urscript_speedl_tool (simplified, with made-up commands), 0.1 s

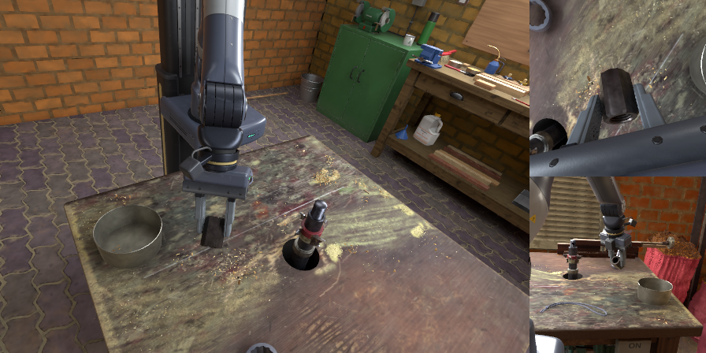R -26 427 360, 4 93 -36, -99 8 10, 40. Camera 529, 10 62 78, 99 -16 0

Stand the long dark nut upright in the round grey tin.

speedl(in_tool([0.011, 0.109, -0.028, -0.13, -0.58, 0.42]), a=5)
rq_move(253)
